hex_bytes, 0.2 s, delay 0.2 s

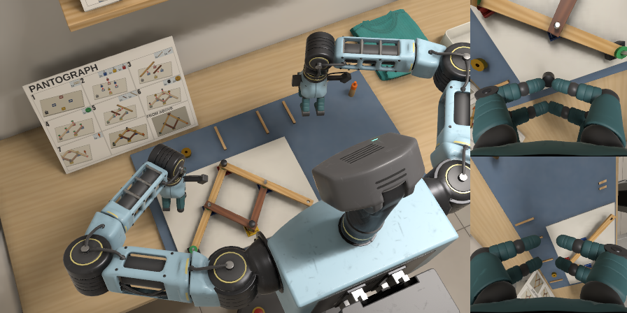R 183 1195 740, 0 100 0, 5 0 -100, 18, tips 19 -17 109, 19 17 109, -19 17 109, -19 -17 109. L -172 1317 526, -1 100 2, -1 2 -100, 7, tips 19 11 109, 19 -12 109, -19 -6 107, -19 6 107. Base. Camera 2242, -1 90 44, 100 1 0

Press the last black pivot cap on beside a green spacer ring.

800800800800800800D688008008008008008008008008008008008008909E082A7ED81086FFFF800800800800800800800800800800800800800800800
